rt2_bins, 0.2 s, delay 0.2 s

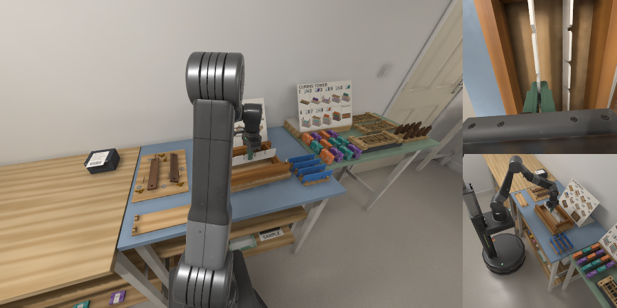R 501 -274 972, 0 0 -100, 100 5 0, 3. Base. Camera -85 -24 1490, 76 -20 -62, -26 -97 0

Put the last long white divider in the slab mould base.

0 128 128 123 128 128 128 255 128 128 128
